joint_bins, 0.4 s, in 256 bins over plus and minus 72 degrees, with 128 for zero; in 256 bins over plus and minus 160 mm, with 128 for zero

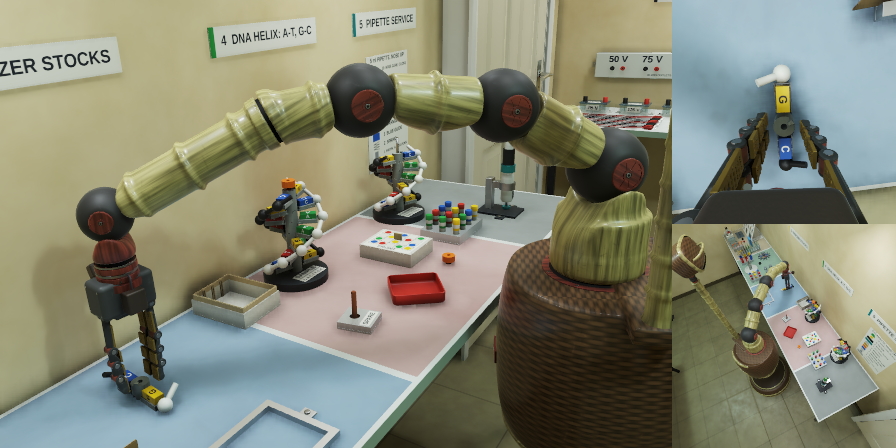R joints -24 58 14 42 0 65 -129, 778 329 42, 0 0 -100, 47 88 0, 44. Torso joints 164. Base. Camera 231 1060 603, 24 -90 -35, -97 -24 -5

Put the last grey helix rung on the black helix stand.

128 129 128 128 127 127 129 84 128 128 128 128
